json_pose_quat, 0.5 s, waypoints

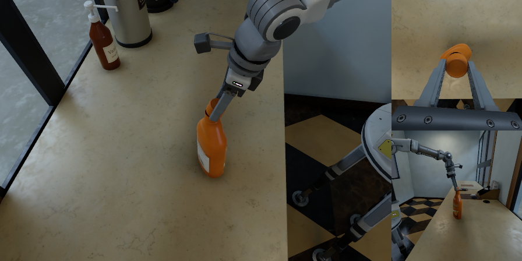R 331 553 265, 24 20 -95, 65 -76 0, 38. Camera 47 794 718, 48 -31 -82, -58 -81 -3
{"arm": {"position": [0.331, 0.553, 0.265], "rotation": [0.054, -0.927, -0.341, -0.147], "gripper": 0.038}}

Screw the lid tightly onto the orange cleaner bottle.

{"arm": {"position": [0.337, 0.559, 0.260], "rotation": [0.034, -0.934, -0.344, -0.088], "gripper": 0.028}}
